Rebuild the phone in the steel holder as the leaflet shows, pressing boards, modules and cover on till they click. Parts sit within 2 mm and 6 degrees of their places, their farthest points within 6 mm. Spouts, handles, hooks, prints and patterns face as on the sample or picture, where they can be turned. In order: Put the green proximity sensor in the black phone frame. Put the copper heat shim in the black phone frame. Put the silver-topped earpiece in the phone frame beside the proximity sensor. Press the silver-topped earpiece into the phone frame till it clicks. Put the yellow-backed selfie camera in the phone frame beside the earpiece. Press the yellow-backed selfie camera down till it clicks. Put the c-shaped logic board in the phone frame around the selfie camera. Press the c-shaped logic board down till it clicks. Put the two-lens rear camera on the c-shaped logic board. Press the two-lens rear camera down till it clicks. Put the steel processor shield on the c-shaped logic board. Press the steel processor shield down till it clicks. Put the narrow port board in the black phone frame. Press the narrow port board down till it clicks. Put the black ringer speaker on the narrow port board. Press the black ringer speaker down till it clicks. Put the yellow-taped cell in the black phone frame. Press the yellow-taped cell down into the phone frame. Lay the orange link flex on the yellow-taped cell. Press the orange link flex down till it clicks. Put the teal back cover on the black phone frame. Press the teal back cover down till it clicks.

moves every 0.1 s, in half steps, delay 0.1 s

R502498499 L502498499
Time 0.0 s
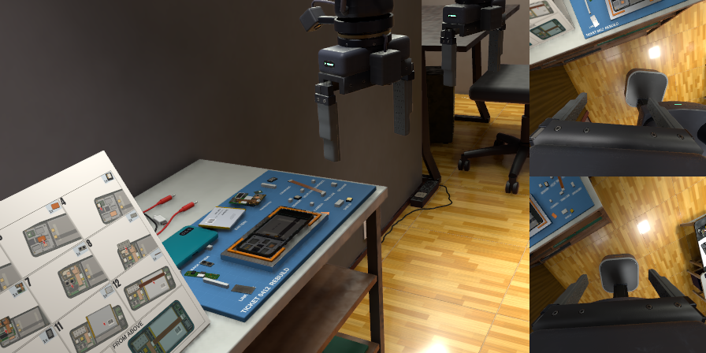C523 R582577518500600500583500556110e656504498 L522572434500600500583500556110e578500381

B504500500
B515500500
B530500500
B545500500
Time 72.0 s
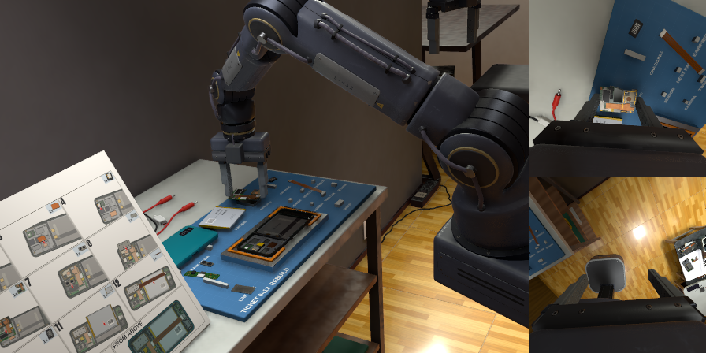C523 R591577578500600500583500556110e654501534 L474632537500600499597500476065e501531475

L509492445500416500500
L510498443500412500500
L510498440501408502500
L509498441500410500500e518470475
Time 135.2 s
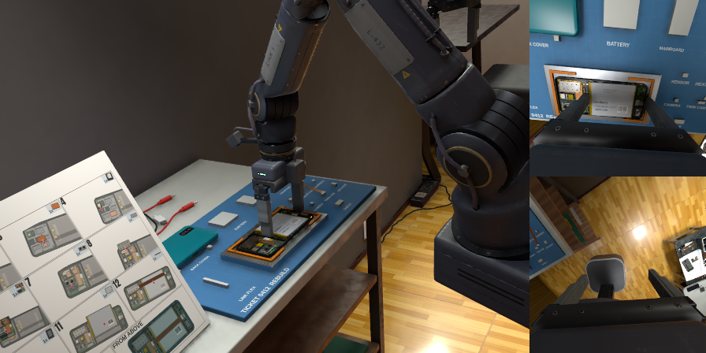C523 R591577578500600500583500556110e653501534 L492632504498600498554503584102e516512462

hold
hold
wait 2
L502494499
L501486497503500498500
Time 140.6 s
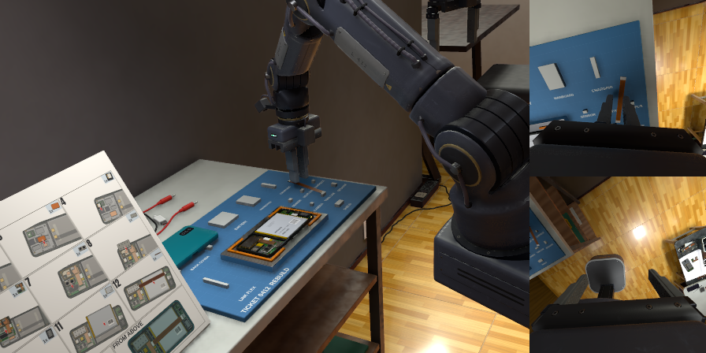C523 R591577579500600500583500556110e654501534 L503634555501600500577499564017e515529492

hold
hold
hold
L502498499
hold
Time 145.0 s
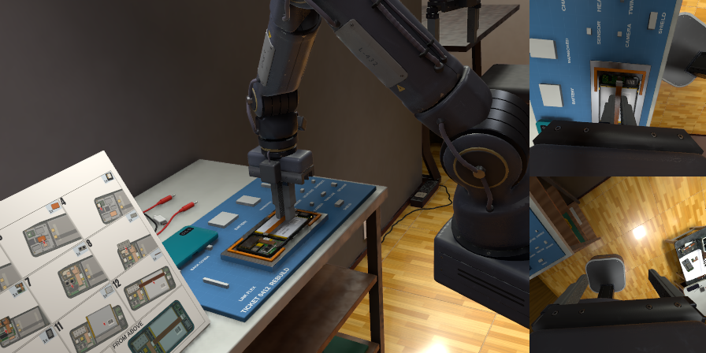C523 R591577578500600500583500556110e653501534 L493631505500600500584500445009e509515452

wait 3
L502504499498500501500
L502506499498498501500
L502506499
L502504499
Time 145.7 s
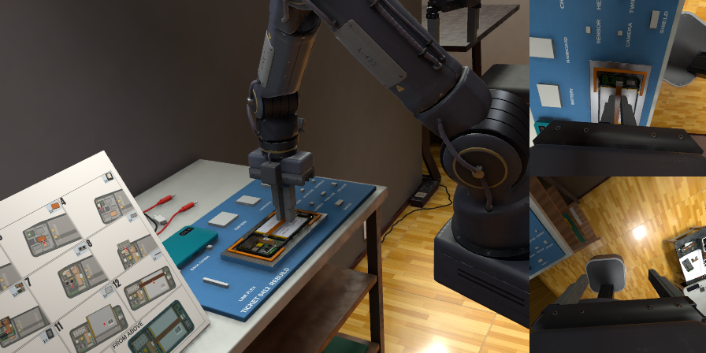C523 R591577578500600500583500556110e653501534 L493632505500600499584500446009e509516453

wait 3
L502498499500500500503
hold
L502496499
L502492499
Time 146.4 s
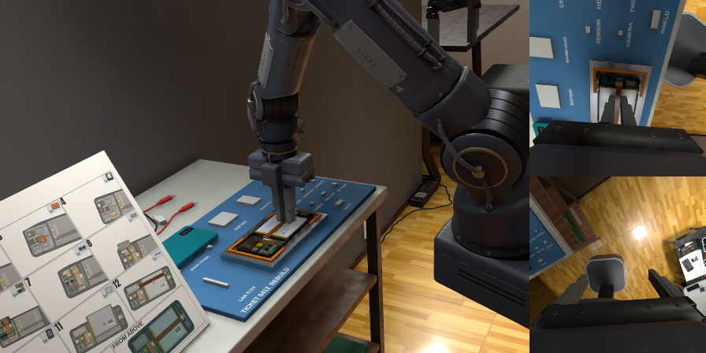C523 R591577578500600500583500556110e653501534 L493632505500600499584500446010e509516453

L502490499
hold
hold
hold
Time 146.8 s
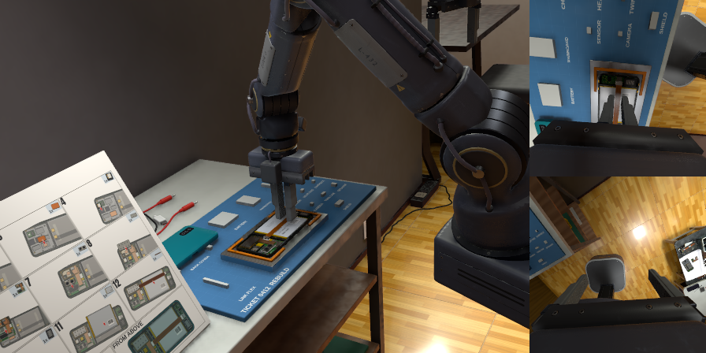C523 R591577578500600500583500556110e653501534 L493631505500600499584500446012e509515453

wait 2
L501498497500490500540
L499498498500478500540
L498498497500458500540
L499500494500440500540
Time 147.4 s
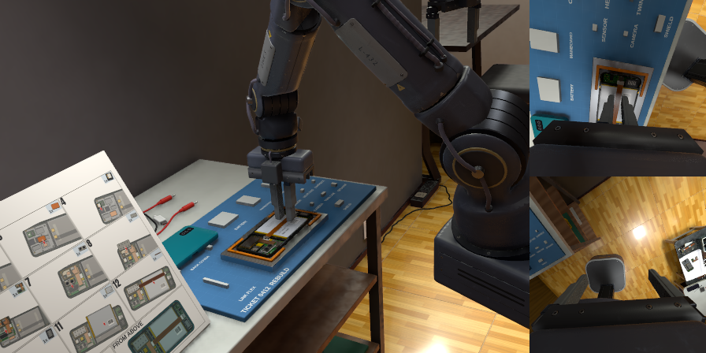C523 R591577578500600500583500556110e653501534 L493631504500600499592500460023e510515454

L498500492501426502540e505496504
L497500490501422502540
L497498490500418500538
L496498493500418500500
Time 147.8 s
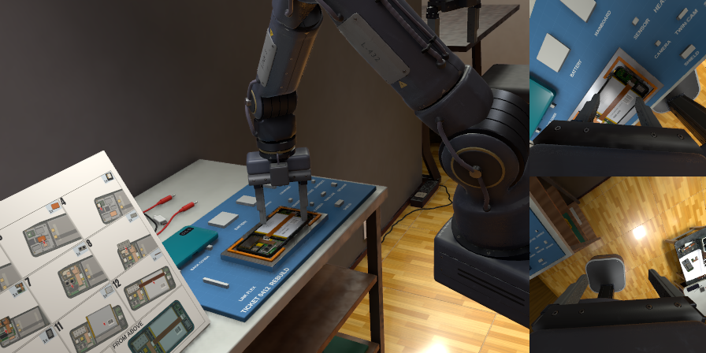C523 R591577578500600500583500556110e653501534 L492631503500600500599500514078e511514455

L495498491500416500500
L497498490500418500500
L498498492500422500500
L497500495501432502500
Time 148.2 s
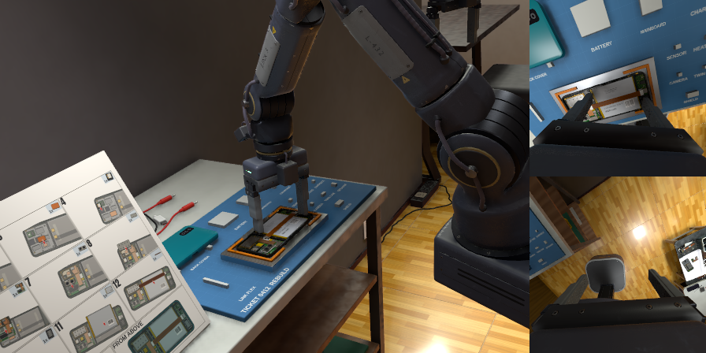C523 R591577578500600500583500556110e653501534 L491631501500600499575500567090e514512457

L497500495501448502500
L500500496500466500500
L501506497500484500500
L502512499
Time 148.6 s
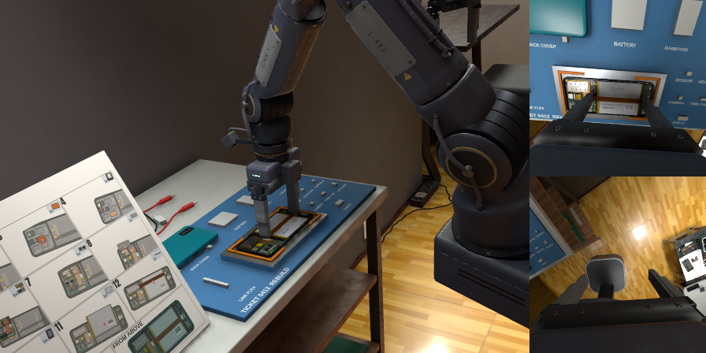C523 R591577578500600500583500556110e653501534 L490632501500600500554500584090e515512458

L502520499
L502528496
L502530496
hold
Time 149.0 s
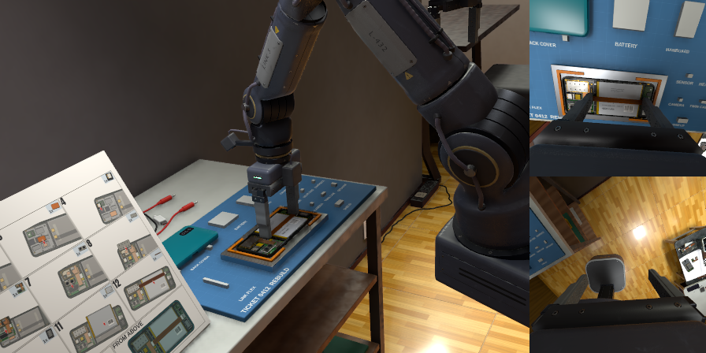C523 R591577578500600500583500556110e653501535 L490632501499600500554500584090e514512459

L502530496
hold
L502526496
L502506496
L501486497
L503482498
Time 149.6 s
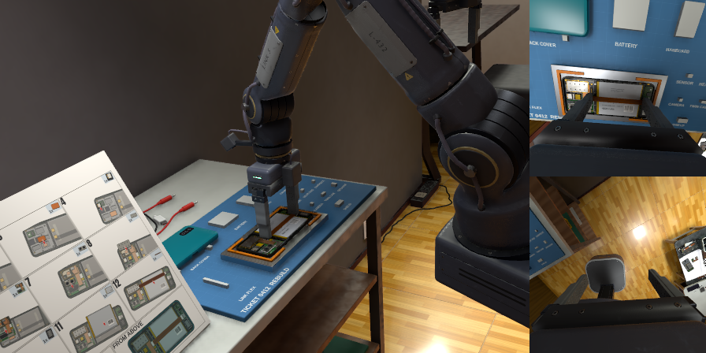C523 R591577579500600500583500556110e653501535 L490632501500600500554500584090e515512458

L503486498
L503494498
hold
L499498498500498500500
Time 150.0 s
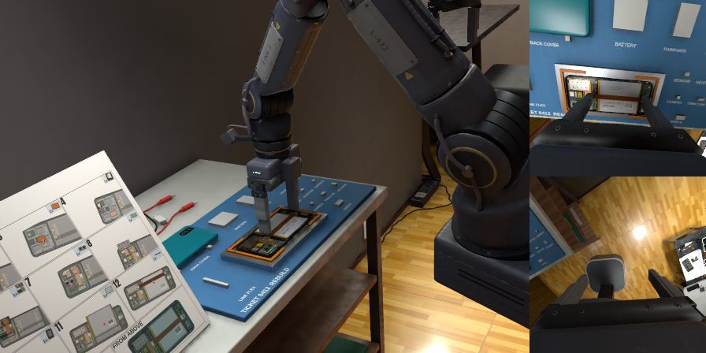C523 R591577578500600500583500556110e653501534 L490630501500600500554500584090e516511457

L491500496500490500500
L478500495500478500500
L456500489500458500500
L437498485500440500500
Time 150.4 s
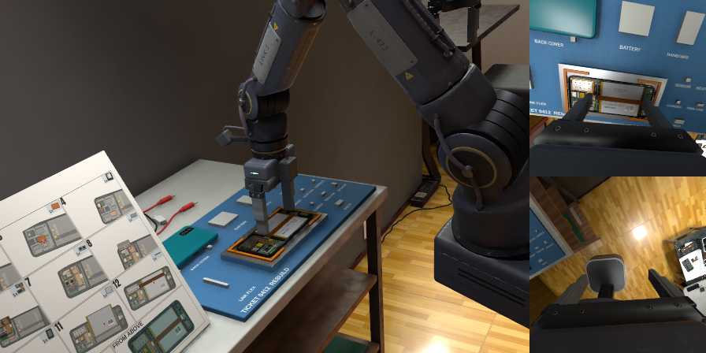C523 R591577578500600500583500556110e653501534 L487630500500600499544501590090e515512458

L425498480500428500500
L418498480501422502500
L416500481501420502500
L413500480501418502500
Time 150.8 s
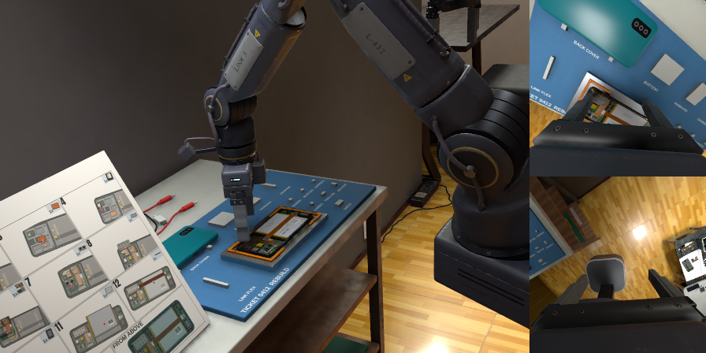C523 R591577578500600500583500556110e653501534 L470630496500600500493500600090e511515460

L415500479500418500500e469530514
L415498479500420500500e469534514
L420500480500424500500e471536518
L427502484501430502500e472536519
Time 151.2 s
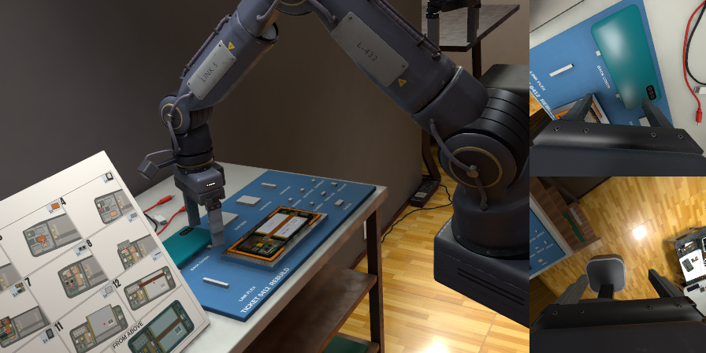C523 R591577578500600500583500556110e653501534 L452630492501600500439501579090e504522463

L446506488499448503500
L467508492499468503500
L487506494500486500500
hold
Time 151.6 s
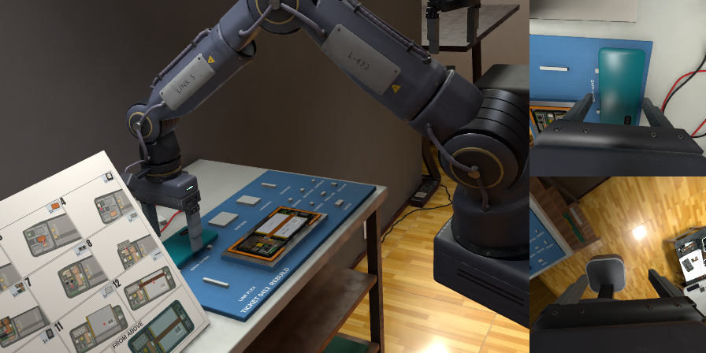C523 R591577578500600500583500556110e653501534 L442631490500600500416500554090e501527466

hold
L503498501
hold
hold
hold
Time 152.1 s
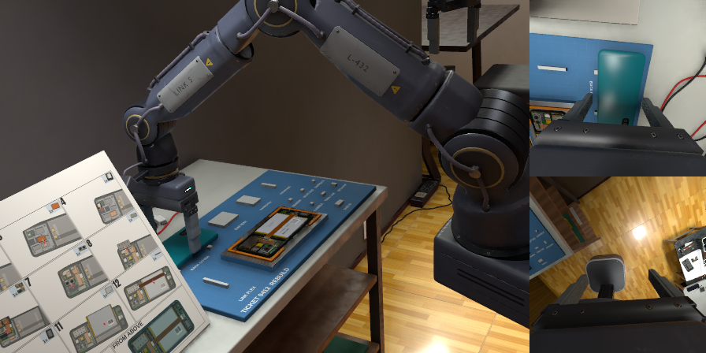C523 R591577578500600500583500556110e653501534 L442632490500600500416501554090e501527466

L500508500501500502497
L501516502
L503518501
L503512501
L502506499
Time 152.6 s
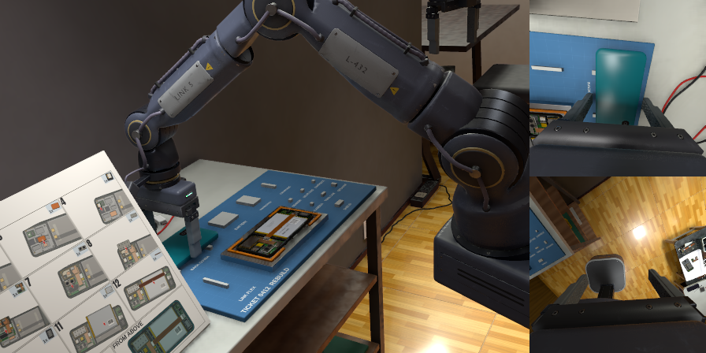C523 R591577578500600500583500556110e653501534 L442635490500600500416500554087e500528466

L502502499501500502497
hold
L502498499500500500497
hold
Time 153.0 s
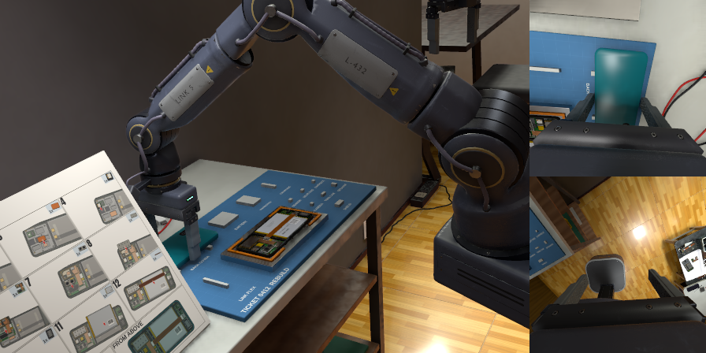C523 R591577578500600500583500556110e653501534 L442636490499600501416499554081e500528466

L502498499500500500497
hold
hold
L504488500500502500500
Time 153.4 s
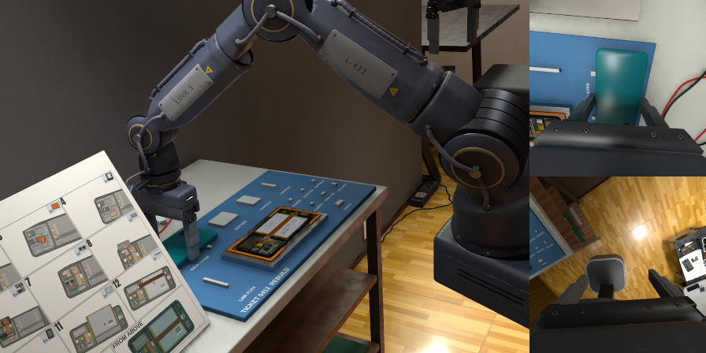C523 R591577578500600500583500556110e653501534 L442635490500600500416499554079e500529466

L507476500500508500500
L515468502500524500500
L525468503500544500500
L535480504500564500500
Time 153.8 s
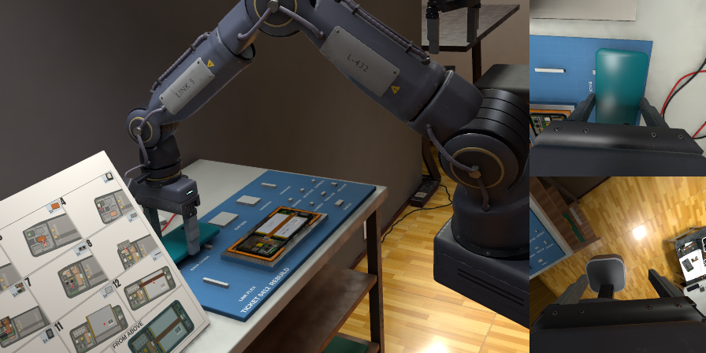C523 R591577578500600500583500556110e653501534 L444631491500600500423499564079e502525464

L541490506500578500500
L545498505498588501500
L547498504498588501500
L545498505500586500500
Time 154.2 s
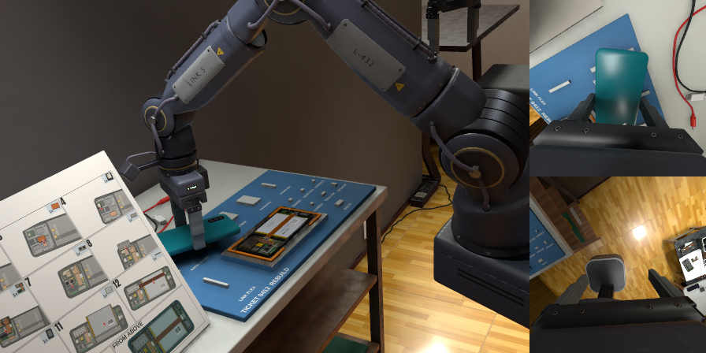C523 R591577578500600500583500556110e653501534 L452630492499600500470500595079e505520460

L545498505500586500500
L546498507500588500500
L548498506499586498500
L545498505500586500500
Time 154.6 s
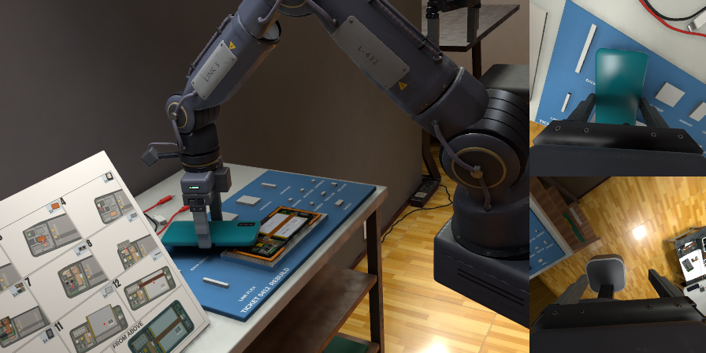C523 R591577578500600500583500556110e653501534 L462629493500600500533500595079e507518456

L545498505500586500500
L546498507500588500500e504494479
L548498506500588500500e502496480
L545498505500586500500e504496484
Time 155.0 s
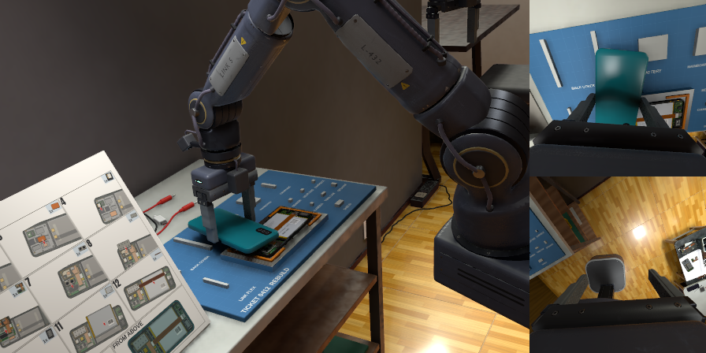C523 R591577578500600500583500556110e653501534 L471629495500600500582500557079e508516451

L545498505500588500500e503496486
L548500506499590498500e504498488
L545498505500586500500e503498489
L545498505500582500500
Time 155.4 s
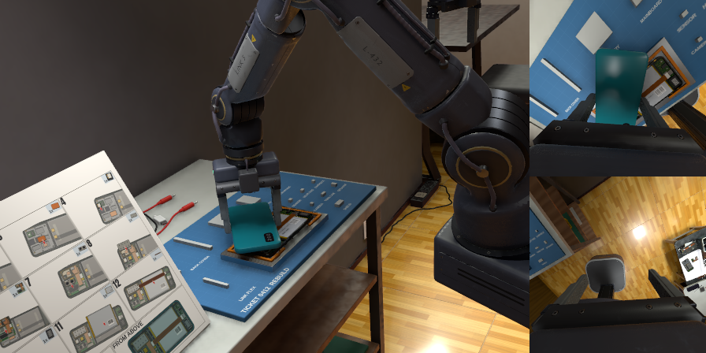C523 R591577578500600500583500556110e653501534 L480630496500600500600500497079e509515448

L540498504500574500500
L530504503500556500500
L520506502500536500500
L510504501500518500500
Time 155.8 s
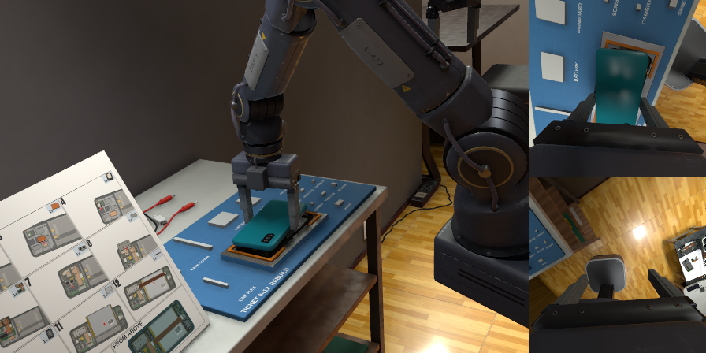C523 R591577578500600500583500556110e653501534 L487630497500600500587500451079e510515447

L504502500
hold
hold
L502498499
